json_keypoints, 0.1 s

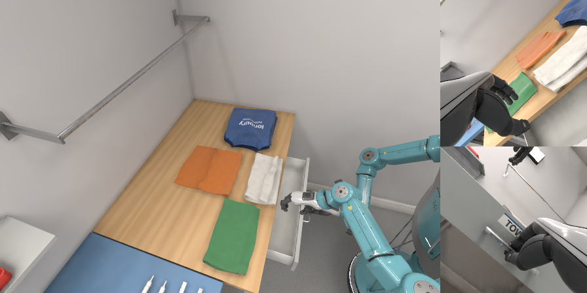R 563 -58 681, 76 0 -64, 64 0 76, 0, tips 16 45 123, 22 51 125, 5 49 123. L 653 115 928, 14 0 -99, -99 1 -14, 44, tips 15 -17 124, 21 -76 125, 4 -76 125. Base. Camera 724 631 1730, 28 -66 -69, -94 -33 -6
{"right": {"points": [470.8, -58.9, 758.5, 556.1, -58.5, 673.5, 569.0, -58.5, 688.8], "thumb": [15.7, 44.5, 122.8], "index": [21.9, 51.4, 124.9], "middle": [5.2, 48.8, 122.9]}, "left": {"points": [636.0, 115.4, 1046.4, 620.9, 115.1, 923.1, 684.2, 114.7, 931.9], "thumb": [15.4, -17.3, 124.4], "index": [21.2, -76.1, 125.3], "middle": [4.1, -76.4, 125.1]}, "base": [0.0, 0.0, 0.000]}

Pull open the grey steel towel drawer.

{"right": {"points": [463.7, -59.7, 760.8, 548.6, -59.2, 675.5, 561.6, -59.2, 690.7], "thumb": [21.0, 74.9, 105.6], "index": [17.9, 25.2, 109.7], "middle": [5.1, 41.9, 118.6]}, "left": {"points": [635.4, 115.2, 1046.9, 620.3, 114.9, 923.6, 683.6, 114.5, 932.4], "thumb": [15.3, -16.8, 124.4], "index": [21.0, -76.5, 125.3], "middle": [4.0, -76.7, 125.2]}, "base": [0.1, 0.0, 0.000]}
